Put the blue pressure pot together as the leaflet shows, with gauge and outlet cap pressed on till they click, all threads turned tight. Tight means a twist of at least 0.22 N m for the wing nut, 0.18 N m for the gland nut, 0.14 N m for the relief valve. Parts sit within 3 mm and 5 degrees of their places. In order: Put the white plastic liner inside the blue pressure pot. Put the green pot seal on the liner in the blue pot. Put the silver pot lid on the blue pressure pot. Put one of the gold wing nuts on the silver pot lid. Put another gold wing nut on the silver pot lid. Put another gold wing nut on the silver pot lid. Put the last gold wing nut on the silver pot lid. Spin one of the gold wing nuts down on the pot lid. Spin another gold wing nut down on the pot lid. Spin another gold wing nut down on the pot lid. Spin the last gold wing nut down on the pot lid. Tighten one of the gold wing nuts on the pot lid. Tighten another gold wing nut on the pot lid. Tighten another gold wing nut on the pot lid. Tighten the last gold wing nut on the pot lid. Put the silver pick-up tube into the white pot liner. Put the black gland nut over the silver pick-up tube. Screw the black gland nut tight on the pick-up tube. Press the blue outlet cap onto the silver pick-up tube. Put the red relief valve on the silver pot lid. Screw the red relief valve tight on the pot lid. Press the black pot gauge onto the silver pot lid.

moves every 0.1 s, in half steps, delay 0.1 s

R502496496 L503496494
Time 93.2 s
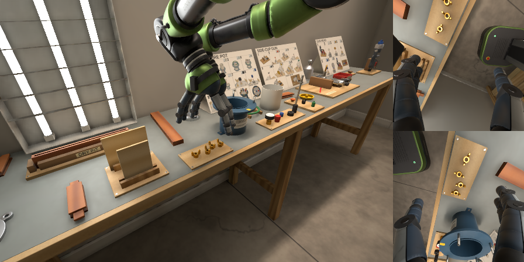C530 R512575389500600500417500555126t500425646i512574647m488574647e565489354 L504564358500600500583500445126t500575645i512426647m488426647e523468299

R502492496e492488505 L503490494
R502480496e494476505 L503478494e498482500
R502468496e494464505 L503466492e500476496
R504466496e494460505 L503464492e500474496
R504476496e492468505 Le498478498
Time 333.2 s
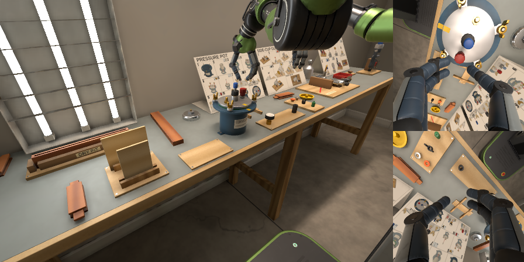C530 R613551470500600500485500401029t500476645i512523647m488523646e642511374 L547554438507600495422509562030t500524645i512477647m488477647e552506344

hold
hold
L500516496
L500532496
L498546496
L498550498
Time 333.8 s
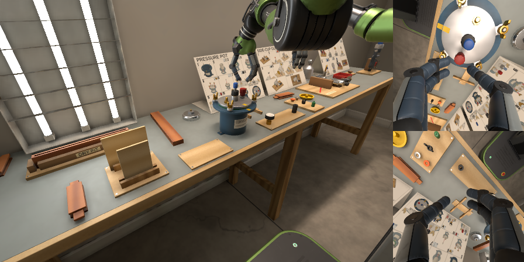C530 R613551470500600500485500401029t500476645i512523647m488523646e642511374 L547557438507600494422509562030t500524645i512477647m488477647e552506344

L498550498
L500546498500494502500
L500530496500462502500
L500516496500426500500t500496500i500505500m500505500
L499504494502400500500t500495500m500506500
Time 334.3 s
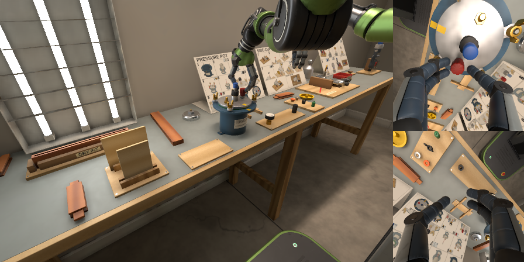C530 R613551470500600500485500401029t500476645i512523647m488523646e642511374 L547566438507600494419509558030t500524645i512477647m488477647e552506344

L498498496502398502500i500505500
L498498496500424502500t500495500i500505500m500506500
L498498498500462502500t500495500i500505500m500506500
L500498498500520500500t500498500i500501500m500501499
L500498500500568500500t500496498i500504498m500505497
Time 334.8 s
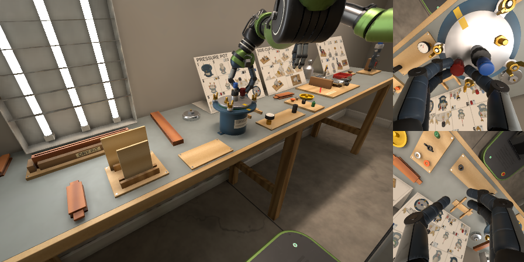C530 R613551470500600500485500401029t500476645i512523647m488523646e642511374 L547566437508600500400508503019t500518646i512483647m488482648e553503350

L500498500500600500500t500491496i500508497m500509496
L500498500500612500500t500487494i500511496m500511496
L500498500500616500500
L502498500500616500500
L502496500502616500500
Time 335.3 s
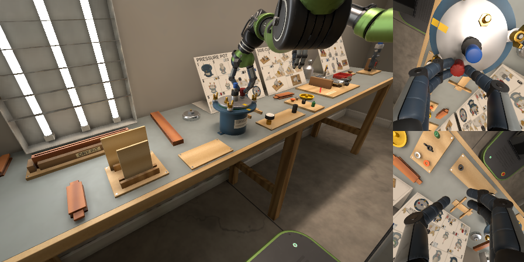C530 R613551470500600500485500401029t500476645i512523647m488523646e642511374 L547567438506600493427510568017t500517645i512484646m488483646e551506343

L502496500502610500500t500491497i500507498m500508498
L502496500504578500500t500497499i500502499m500502499
L500498498504534500500t500501500i500499500m500499500
L500498498502476500500t500502500i500498500m500498500
L498498496500430500500t500503500i500497500m500497500
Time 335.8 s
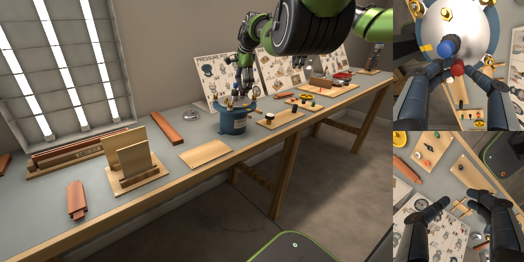C530 R613551470500600500485500401029t500476645i512523647m488523646e642511374 L547567438502600491475509597019t500519645i512483647m488483647e550507339

L498498496500402500500t500503500i500496500m500496500
L498498496502390500500t500503500
L498498496502388502500i500496500
L498498496500386502500t500497501i500505500m500505500
L498498496500386502500i500505500
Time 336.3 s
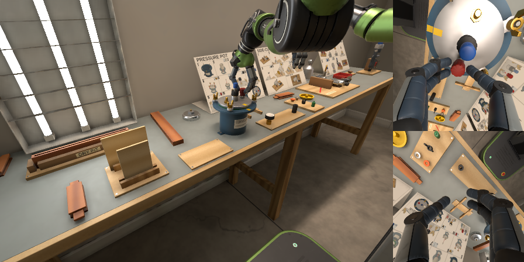C530 R613551470500600500485500401029t500476645i512523647m488523646e642511374 L547567437507600495418509557028t500523645i512479647m488478647e552506345

L498498496500392502500t500496500
L498498496500422502500t500494500i500506500
L498498496500462502500t500499500i500501500
L500498498500520500500t500495498i500504498m500506498
L500498500500568500500t500491496i500508497m500510497
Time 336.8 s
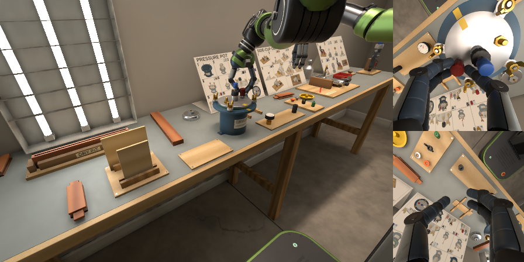C530 R613551470500600500485500401029t500476645i512523647m488523646e642511374 L547566437508600500400508503019t500518646i512484647m488481647e553503350

L500498502500598500500t500487495i500511496m500512496
L500498502500610500500t500487495i500510496
L500498502500614500500
L502498502502616500500
L502496500502616500500
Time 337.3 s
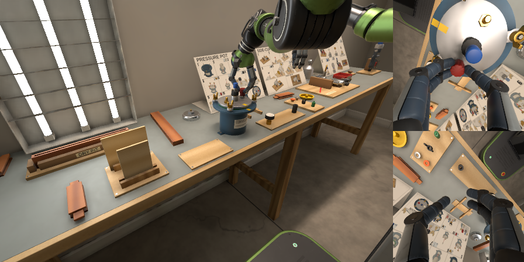C530 R613551470500600500485500401029t500476645i512523647m488523646e642511374 L547567438507600494421509561017t500518645i512485646m488483647e552506344

L504496500502610500500t500490496i500507497m500508497
L502496500502576500500t500497499i500502499m500503499
L502498498502534500500t500501500i500499500m500499500
L500498498502476500500t500502500i500498500m500498500
L500498496500432500500t500503500i500497500m500497500
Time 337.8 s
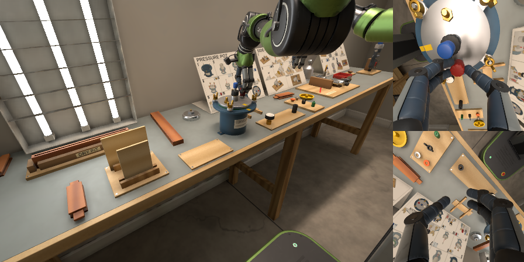C530 R612551470500600500485500401029t500476645i512523647m488523646e642511374 L547567438502600491474509596019t500519645i512484646m488482647e550507339

L498498496500402500500t500504500i500496500m500496500
L496498496500392500500t500505500i500494500m500496500
L496500496500388502500i500496500
L498498496500388502500t500496500i500505500m500506499
L497498494500388502500t500495500i500505500m500506500
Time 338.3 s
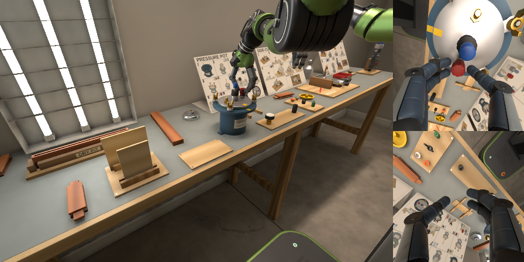C530 R613551470500600500485500401029t500476645i512523647m488523646e642511374 L547567437507600494423510564029t500524645i512478647m488478647e552506343

L499496494500392502500i500505500
L498498496500422502500t500495500i500505500m500501500
L498498498500462502500t500495500i500505500m500500499
L498498498500518502500t500499500i500501500m500503499
L500498500500566500500t500496498i500503498m500508498
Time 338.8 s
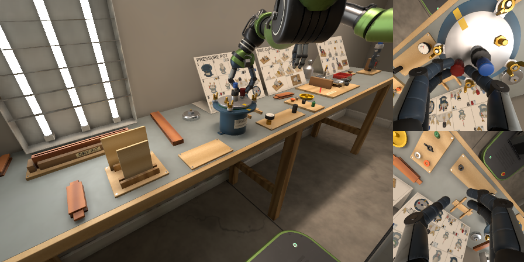C530 R613551470500600500485500401029t500476645i512523647m488523646e642511374 L547567437509600500400509504019t500518646i512484647m488481647e553503350

L500500500500598500500t500493497i500506497m500510497
L500498500500610500500t500491496i500508497
L500498500500614500500
L502498500502616500500t500490496i500508497m500509497
L502498500502616500500t500489496i500508497m500510497
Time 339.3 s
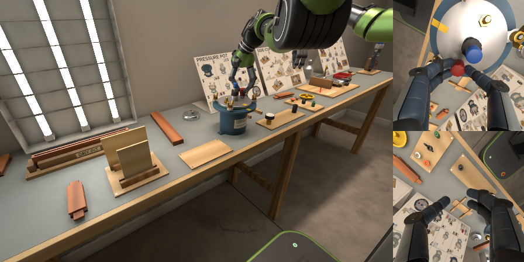C530 R613551470500600500485500401029t500476645i512523647m488523646e642511374 L547567437507600493422509561017t500518645i512485646m488483647e552506344

L504498500502610500500t500491497i500506498m500508498
L502496500502578500500t500497499i500502499m500502499
Lt500501500i500499500m500499500
Lt500502500i500498500m500497500
Lt500503500i500496500m500496500
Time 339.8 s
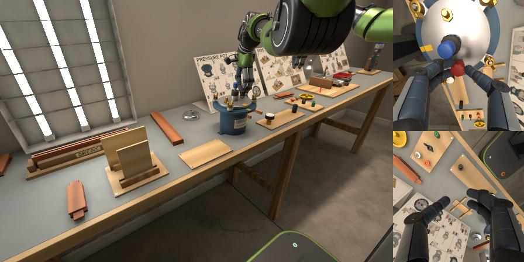C530 R612551470500600500485500401029t500476645i512523647m488523646e642511374 L547567438501600491476509597019t500519645i512484646m488483647e550507339

Lt500504500i500496500m500496500
Lt500503500
Li500496500m500498500
hold
Lm500499500
hold
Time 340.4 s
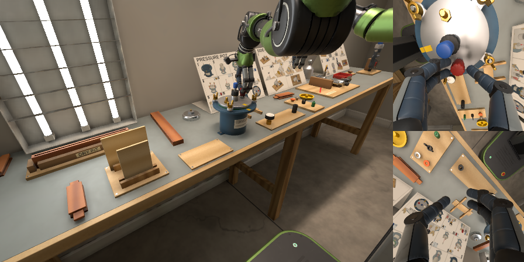C530 R613551470500600500485500401029t500476645i512523647m488523646e642511374 L547566438501600491478509597029t500524645i512478646m488478647e550507339

hold
L500500498500462500500
L500500498502424498500
L498500498502396500500
L496500496502388500500
L498498496500386502500
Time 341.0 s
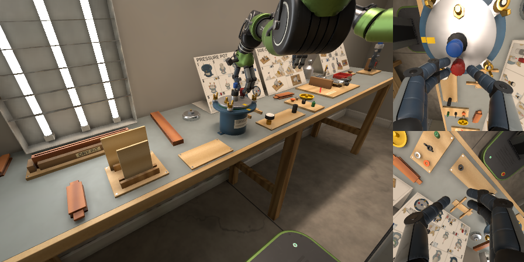C530 R613551470500600500485500401029t500476645i512523647m488523646e642511374 L547567438506600493440509580029t500524645i512477646m488477647e551507342

L498498496500386502500t500497500i500503500m500505499
L498498496500386502500t500496500i500504500m500506499
L498498496500394502500t500496500i500504500m500505500
L498498496500422502500t500496500i500504500m500504500
L500498496500462500500t500496500i500504500m500499500
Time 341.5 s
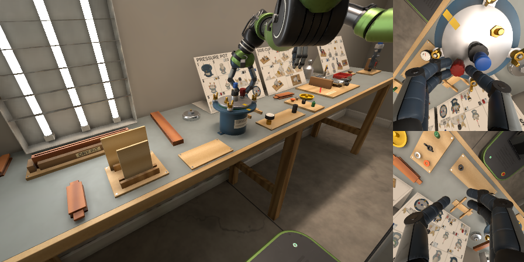C530 R613551470500600500485500401029t500476645i512523647m488523646e642511374 L547567437509600499401509513022t500520645i512481646m488482647e553503350

L500498498500520500500t500496500i500504500
L500498500500568500500t500498499i500501499m500503499
L500498500500600500500t500494497i500504498m500507498
L502498502500612500500
L502498502500616500500t500492497i500505498
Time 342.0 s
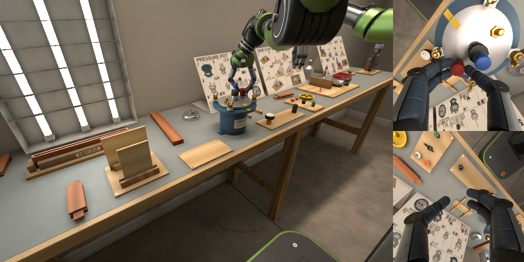C530 R613551470500600500485500401029t500476645i512523647m488523646e642511374 L547567438509600497406509532019t500518645i512483646m488482646e553505347

L502498502502616500500t500491497i500506498m500506498
L502498500502616500500t500490496i500506498m500507498
L504496500504610500500t500492497i500505498m500506498
L502496500504578500500t500498499i500501499m500502499
L502498498502534500500t500501500i500499500m500499500
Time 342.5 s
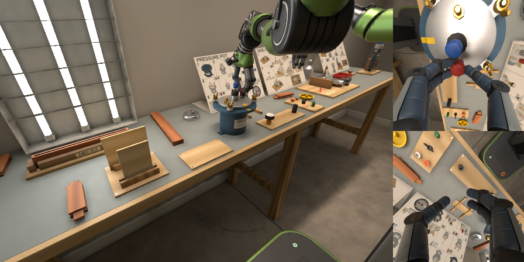C530 R612551470500600500485500401029t500476645i512523647m488523646e642511374 L547567438504600491461510592018t500518645i512484646m488483646e551507340

L500498498502476500500t500503500i500498500m500498500
L498498496500430500500t500504500i500497500m500496500
L498498496500402500500i500497500m500497500
L496498496500390502500
L498498496500388502500i500498500m500498500
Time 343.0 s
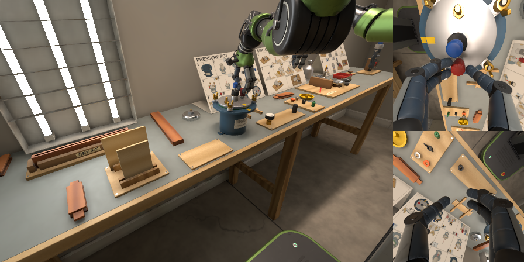C530 R613551470500600500485500401029t500476645i512523647m488523646e642511374 L547567438505600492448509585025t500522645i512480646m488480646e551507341

L498498496500386502500t500498501i500502501m500503500
L498498496500386502500t500497501i500503501m500504500
L498498496500392502500t500497501
L498498496500422502500t500495500i500505500m500504500
L500498496500462502500t500495500i500505500m500499500
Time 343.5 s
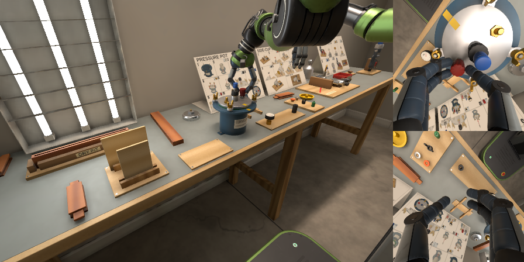C530 R613551470500600500485500401029t500476645i512523647m488523646e642511374 L547567437509600499401509513021t500520646i512482647m488482646e553504350

L500498498500518500500t500499500i500501500m500501500
L500498500500568500500t500495498i500503499m500504499
L500498500500598500500t500491496i500506497m500507498
L500498500500612500500t500491496m500506498
L502498500500616500500i500507497
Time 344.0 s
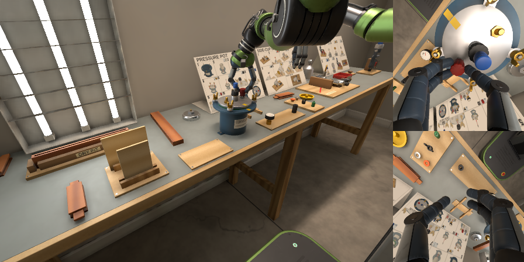C530 R613551470500600500485500401029t500476645i512523647m488523646e642511374 L547567438508600496409509540018t500518645i512483647m488483646e552505346

L502498500502616500500t500490496i500508497m500506498
L504498500502616500500t500489496i500508497m500507498
L504498500504610500500t500491497i500507498m500506498
L502496500504578500500t500497499i500502499m500502499
L502498498504534500500t500501500i500499500m500499500
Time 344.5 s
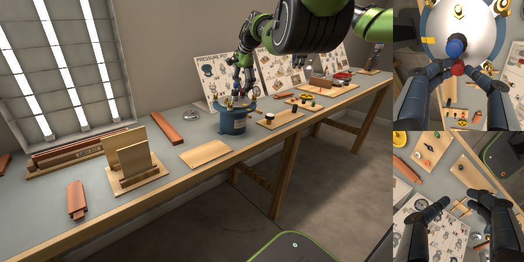C530 R613551470500600500485500401029t500476645i512523647m488523646e642511374 L547567438503600491467509594017t500518645i512484646m488484646e550507339

L500498498502476500500t500503500i500498500m500497500
L498498496500432500500t500503500i500497500m500496500
L498498496500404500500t500503500i500496500m500496500
L496498496500392500500t500503500
L498498496500388500500t500502500i500497500m500498500
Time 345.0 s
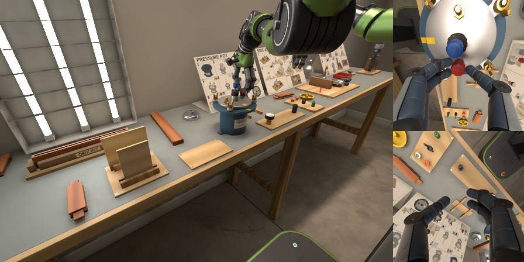C530 R613551470500600500485500401029t500476645i512523647m488523646e642511374 L547567438506600493441509580025t500522645i512480646m488479646e551507342

L498498496500386502500t500496500i500504500m500503500
L498498496500386502500m500504500
L500498496500392502500
L498498496500422502500t500496500i500505500m500504500
L500498496500462502500t500501500i500505500m500499500
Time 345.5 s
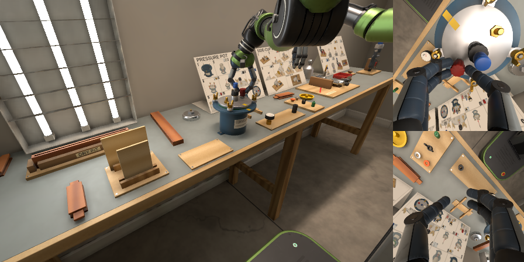C530 R613551470500600500485500401029t500476645i512523647m488523646e642511374 L547567437509600498402509520021t500520645i512482646m488481646e553504348

L500498498500520500500t500498499i500501499m500501499
L500498500500568500500t500493497i500504498m500505498
L500498500500598500500t500490496i500505497m500507498
L500498500500610500500t500492497i500505498m500505499
L502498500502614500500t500492498i500506499m500505499
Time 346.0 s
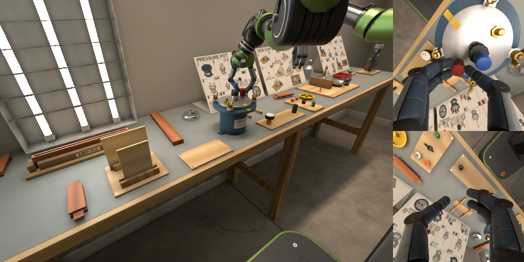C530 R613551470500600500485500401029t500476645i512523647m488523646e642511374 L547567437508600496409509540018t500518645i512484646m488483646e552505346

L502498500502616500500t500491497i500506498m500506498
L504498500502616500500t500490497i500507498m500507498
L504498500502608500500t500491497i500505498m500505498
L502496500504578500500t500497499i500502499m500502499
Lt500501500i500499500m500499500
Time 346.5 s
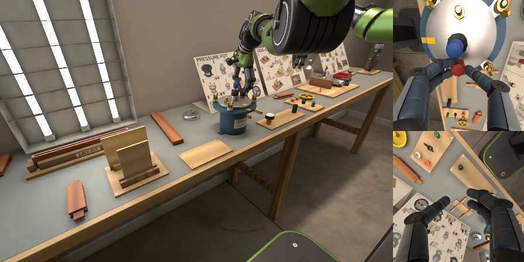C530 R613551470500600500485500401029t500476645i512523647m488523646e642511374 L547567438503600491467510594017t500518645i512484646m488483646e550507339

L502496498502516500500t500502500i500498500m500498500
Lt500504500i500496500m500496500
hold
hold
Li500497500
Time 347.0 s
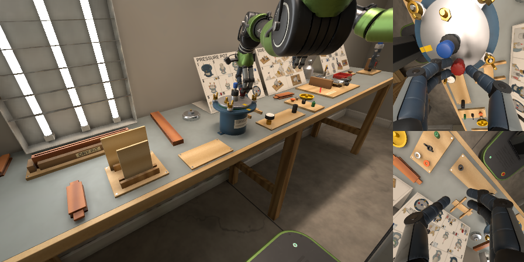C530 R613551470500600500485500401029t500476645i512523647m488523646e642511374 L547566438502600492478509597026t500523645i512480646m488479646e550507339

L500500498t500501500i500497500m500499500
hold
Lm500499501
Lm500499501
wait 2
L498498498500462500500
L496500498500424500500
L496500498500396500500
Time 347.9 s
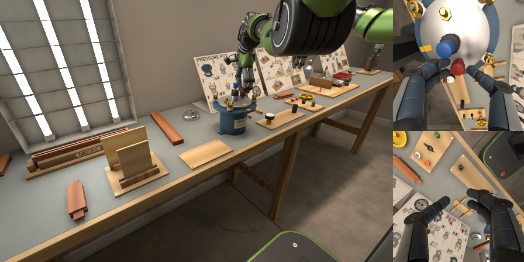C530 R613551470500600500485500401029t500476645i512523647m488523646e642511374 L547567438503600491468509594029t500524645i512477646m488477647e551507340

L496500496500388500500
L498498496500386502500
L498498496500386502500t500497501i500503501m500505500
L498498496500386502500t500496501i500504501m500506500
L498498496500392502500i500504500
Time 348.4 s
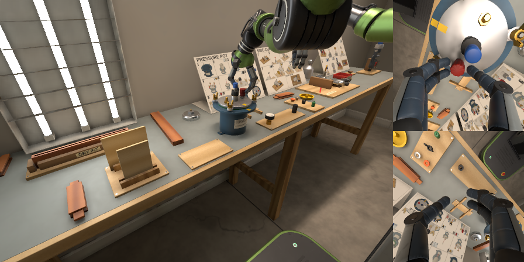C530 R613551470500600500485500401029t500476645i512523647m488523646e642511374 L547567438508600495413510549028t500523645i512478646m488478647e552505345

L498498496500422502500t500495500i500506500m500506500
L498498496500462502500t500494500i500506500m500501500
L500498498500520500500t500494500i500502500
L500498500500568500500t500496498i500503498m500505498
L500498500500600500500t500492496i500507497m500509497
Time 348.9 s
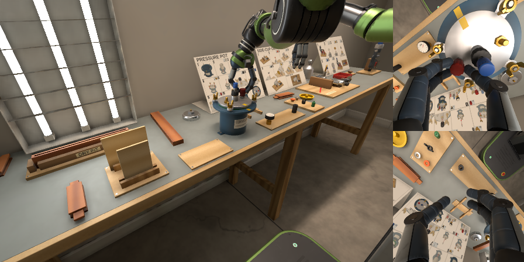C530 R613551470500600500485500401029t500476645i512523647m488523646e642511374 L547567438509600499401509511019t500518647i512482648m488482647e553504349

L502498500500612500500t500488494i500511496m500513496
L502498500502616500500t500487494i500511496m500512496
L502498500502616500500t500487495
L502496500502618500500
L502496500504610500500t500490497i500507498m500508498
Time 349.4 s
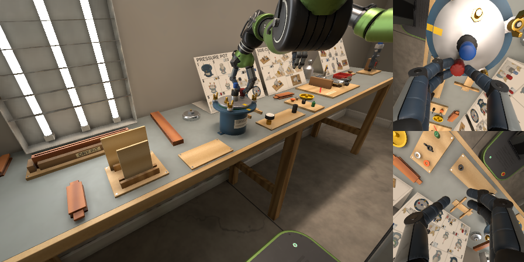C530 R613551470500600500485500401029t500476645i512523647m488523646e642511374 L547567438506600492433510574017t500517645i512484646m488484647e551506343

L502496500504578500500t500497499i500502499m500503499
L500496498504534500500t500501500i500499500m500499500
L498498498502476500500t500502500i500498500m500498500
L498498498500430500500t500503500i500497500m500497500
L498498496500402500500t500504500i500496500m500496500
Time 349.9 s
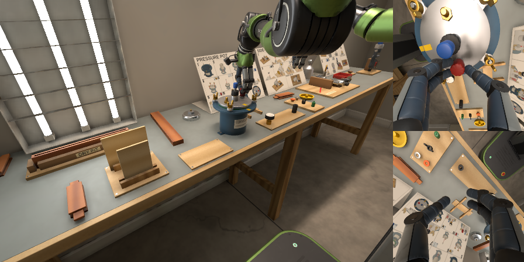C530 R613551470500600500485500401029t500476645i512523647m488523646e642511374 L547567438502600492472509595020t500519646i512482647m488482647e550507339

L498498496500390500500t500505500i500496500m500495500
L498498496500388500500t500503500
L498498496500386502500t500495500i500505500m500506499
L498498496500386502500t500495500i500505500m500507499
L498498496500392502500t500495500i500505500
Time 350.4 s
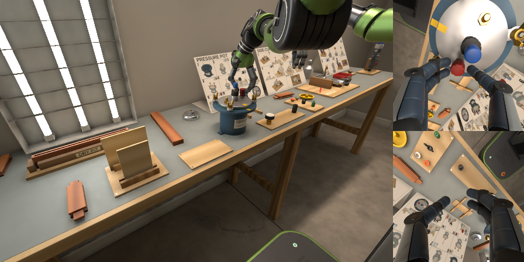C530 R613551470500600500485500401029t500476645i512523647m488523646e642511374 L547567437509600496410510542025t500522646i512480647m488480647e552505347

L498498496500422502500t500495500i500505500m500502500
L498498496500462502500t500499500i500501500
L500498498500520500500t500495498i500504498m500505498
L500498500500568500500t500491496i500508497m500510497
L500498500500598500500m500509497
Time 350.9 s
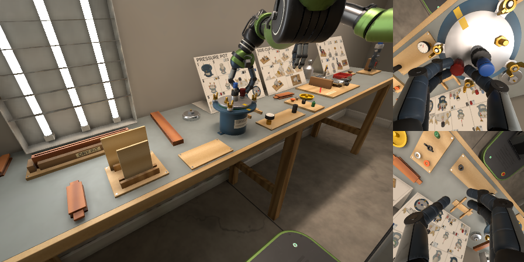C530 R613551470500600500485500401029t500476645i512523647m488523646e642511374 L547567437509600500401509507019t500519646i512483647m488482647e553503350

L500498500500610500500
L502498500502614500500
L502498500502616500500t500490496i500508497m500509497
L502498500502616500500t500489496i500509497
L502498500502610500500t500491497i500507498m500507498
